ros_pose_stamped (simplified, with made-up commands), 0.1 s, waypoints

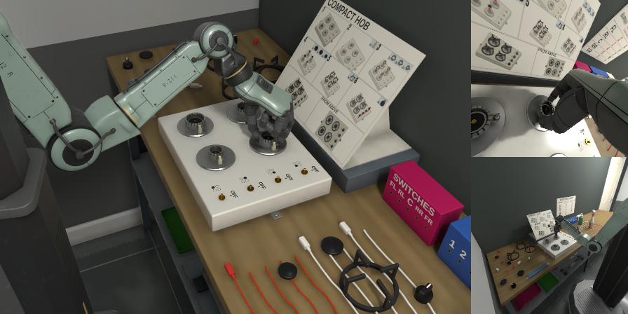R 231 -530 893, 0 0 -100, -39 -92 0, 23, tips 19 27 149, 20 83 150, 8 54 76, -14 52 67. Base. Camera -621 -313 1559, 76 -12 -64, -15 -99 1
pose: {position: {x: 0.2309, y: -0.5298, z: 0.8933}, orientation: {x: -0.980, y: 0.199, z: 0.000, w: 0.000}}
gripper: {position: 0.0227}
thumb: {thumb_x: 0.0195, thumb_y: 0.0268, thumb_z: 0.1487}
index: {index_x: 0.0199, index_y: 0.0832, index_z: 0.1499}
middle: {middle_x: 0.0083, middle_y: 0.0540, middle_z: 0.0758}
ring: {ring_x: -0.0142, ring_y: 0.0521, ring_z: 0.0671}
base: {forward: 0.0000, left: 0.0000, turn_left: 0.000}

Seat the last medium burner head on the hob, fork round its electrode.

pose: {position: {x: 0.2308, y: -0.5296, z: 0.8940}, orientation: {x: -0.981, y: 0.194, z: -0.001, w: 0.001}}
gripper: {position: 0.0074}
thumb: {thumb_x: 0.0200, thumb_y: 0.0333, thumb_z: 0.1477}
index: {index_x: 0.0204, index_y: 0.0772, index_z: 0.1489}
middle: {middle_x: 0.0083, middle_y: 0.0533, middle_z: 0.0764}
ring: {ring_x: -0.0138, ring_y: 0.0513, ring_z: 0.0674}
